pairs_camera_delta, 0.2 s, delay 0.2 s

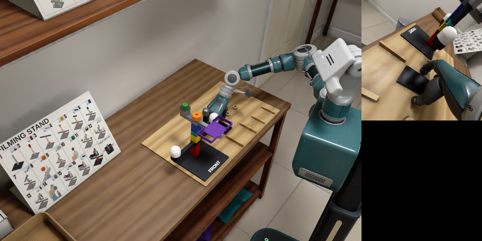R 172 15 1672, -1 73 68, -63 53 -57, 75, tips 15 2 124, 24 92 125, 6 92 125, -10 40 66, -21 39 60. Base. Camera 1179, 1 -73 -69

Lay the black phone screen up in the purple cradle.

position x=+0 y=+3 z=+2 grip=-4 thumb thumb_x=+0 thumb_y=+3 thumb_z=+0 index index_x=+0 index_y=-4 index_z=+0 middle middle_x=+0 middle_y=-3 middle_z=+0 little little_x=+0 little_y=+0 little_z=-1 | base forward=+0 left=+0 turn_left=+0.0
